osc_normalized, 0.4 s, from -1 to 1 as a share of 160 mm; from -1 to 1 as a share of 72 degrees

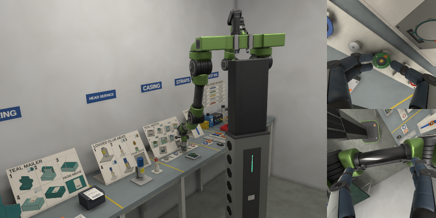R 276 -197 1652, 0 0 -100, 100 0 0, 126, tips 0 -75 146, 12 74 147, -12 74 147. L 546 201 816, 2 -1 -100, 88 -48 2, 34, tips 0 26 129, 12 -25 130, -12 -25 130. Base. Camera -1396 833 1673, 95 -22 -23, -24 -97 -6

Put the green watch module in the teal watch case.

[0.000, 0.000, 0.000, 0.000, 0.000, 0.000, -1.00, 0.000, 0.000, 0.000, 0.000, 0.000, 0.000, 0.000, 0.000, 0.000, 0.002, 0.001, -0.002, 0.000, 0.000, 0.000, 0.61, 0.000, -0.020, 0.001, 0.000, 0.039, 0.001, 0.000, 0.029, 0.001, 0.000, 0.000, 0.000]
